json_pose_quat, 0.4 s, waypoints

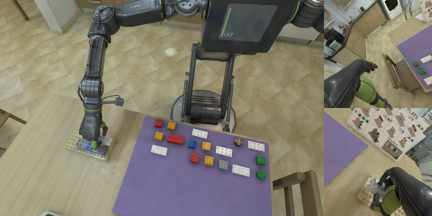R 492 -506 53, 1 4 -100, 99 -12 1, 13, tips 18 28 107, 17 67 107, 6 44 63, -11 43 56, -22 41 52. L 446 285 305, 0 0 -100, -100 0 0, 96, tips 15 12 123, 21 -106 124, 4 -106 125, -13 -107 122, -28 -104 102. Base. Camera 746 -232 738, -53 -7 -85, -11 99 -1
{"right": {"position": [0.492, -0.506, 0.053], "rotation": [0.013, -0.750, -0.661, -0.020], "gripper": 0.013, "thumb": [0.018, 0.028, 0.107], "index": [0.017, 0.067, 0.107], "middle": [0.006, 0.044, 0.063], "ring": [-0.011, 0.043, 0.056], "little": [-0.022, 0.041, 0.052]}, "left": {"position": [0.446, 0.285, 0.305], "rotation": [0.002, 0.707, -0.707, 0.001], "gripper": 0.096, "thumb": [0.015, 0.012, 0.123], "index": [0.021, -0.106, 0.124], "middle": [0.004, -0.106, 0.125], "ring": [-0.013, -0.107, 0.122], "little": [-0.028, -0.104, 0.102]}, "base": [0.000, 0.000, 0.000]}

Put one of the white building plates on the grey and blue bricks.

{"right": {"position": [0.505, -0.587, 0.051], "rotation": [0.014, -0.754, -0.656, -0.024], "gripper": 0.000, "thumb": [0.018, 0.038, 0.102], "index": [0.019, 0.057, 0.103], "middle": [0.006, 0.044, 0.064]}, "left": {"rotation": [0.000, 0.707, -0.707, -0.001]}, "base": [0.000, 0.001, 0.000]}
